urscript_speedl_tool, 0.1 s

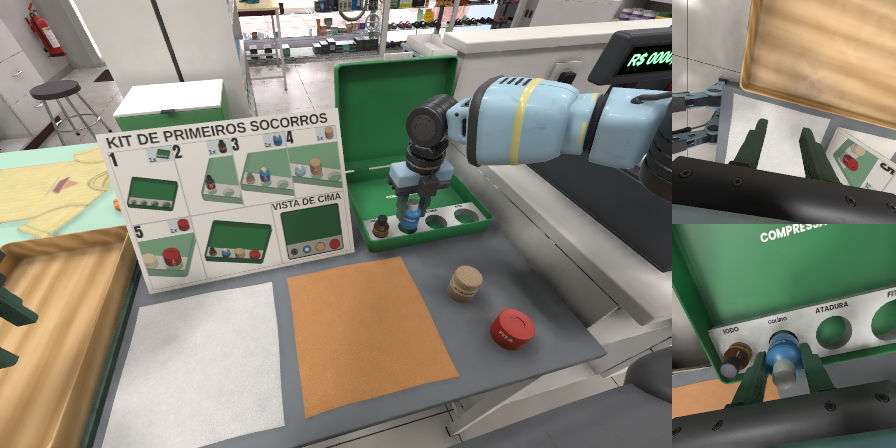R 165 428 463, 0 100 0, 97 0 24, 39. L -368 321 140, 0 100 0, -27 0 96, 40. Base. Head -15 45. Camera 1301, 0 71 71, 100 0 0

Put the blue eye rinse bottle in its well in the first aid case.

speedl(in_tool([-0.003, -0.007, 0.021, 0.00, 0.00, 0.00]), a=5) # right
rq_move(179) # right
speedl(in_tool([0.000, 0.000, 0.000, 0.00, 0.00, 0.00]), a=5) # left
rq_move(162) # left
set_base([0.000, 0.000, 0.00])
set_head([0.00, 0.00])
